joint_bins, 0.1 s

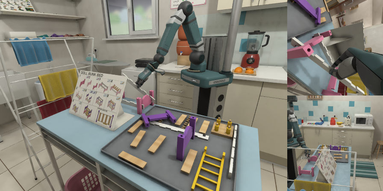R joints 1 16 138 -22 -42, 532 -21 134, 30 -41 -86, 86 51 5, 0, tips 16 38 124, 17 56 125, 7 44 66. Torso joints 637. Base. Camera 850 930 462, -32 -87 -37, -93 36 -4

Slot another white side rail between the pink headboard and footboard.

129 132 127 124 127 0 128 128 128 128 128 128 128 128 128 128 128 128 128
